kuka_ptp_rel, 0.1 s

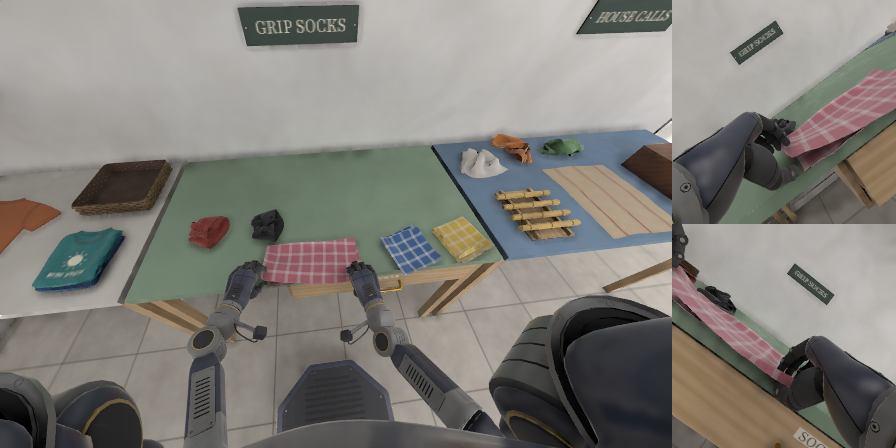R joints -32 -25 4 88 45 24 -38, 420 -99 803, 68 13 -72, 71 14 69, 14, tips 15 33 123, 21 62 124, 4 64 125, -13 60 121, -28 61 109. L joints 17 -24 1 99 82 -32 -88, 429 187 835, 56 -19 -81, -79 17 -59, 32, tips 15 -23 125, 21 -70 125, 4 -70 125, -13 -71 122, -27 -73 109. Torso joints 637. Base. Camera 105 -9 1491, 61 -7 -79, -12 -99 0

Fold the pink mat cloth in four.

R: PTP_REL {A1 -2.12, A2 -0.14, A3 0.94, A4 -0.99, A5 -1.36, A6 2.58, A7 2.15}
R: GRIP(10.3)
R: SET_thumb({thumb_x 0.3, thumb_y 1.3, thumb_z 0.6})
R: SET_middle({middle_x 0.0, middle_y -1.4, middle_z 0.1})
L: GRIP(32.0)
